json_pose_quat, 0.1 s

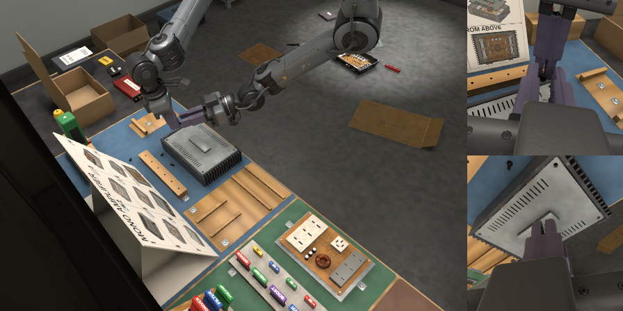R 288 -61 132, -19 12 -98, -52 -85 0, 3. L 259 -44 140, 83 -51 -22, -52 -85 0, 17. Base. Camera 645 677 868, -40 -53 -75, -74 66 -7
{"right": {"position": [0.288, -0.061, 0.132], "rotation": [0.031, -0.957, 0.269, 0.106], "gripper": 0.003}, "left": {"position": [0.259, -0.044, 0.140], "rotation": [0.169, 0.752, -0.211, 0.601], "gripper": 0.017}, "base": [0.000, 0.000, 0.000]}

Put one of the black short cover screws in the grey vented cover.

{"right": {"gripper": 0.001}, "left": {"position": [0.263, -0.047, 0.138]}}
